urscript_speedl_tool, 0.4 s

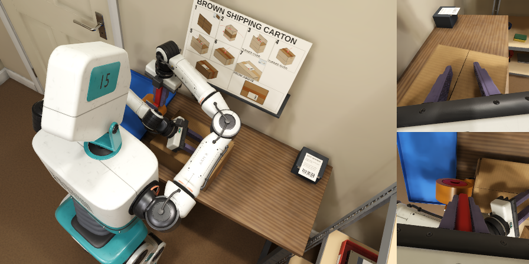R -58 1008 771, -11 99 2, 82 10 -56, 22. L 131 1142 637, 80 59 -12, -15 0 -99, 50. Base. Camera 1293, 8 84 53, 100 -9 0

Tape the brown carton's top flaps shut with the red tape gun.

speedl(in_tool([-0.005, -0.008, -0.074, 0.04, 0.00, 0.00]), a=5) # right
rq_move(255) # right
speedl(in_tool([0.001, 0.002, -0.003, 0.00, 0.00, 0.00]), a=5) # left
rq_move(155) # left
set_base([0.000, 0.000, 0.000])
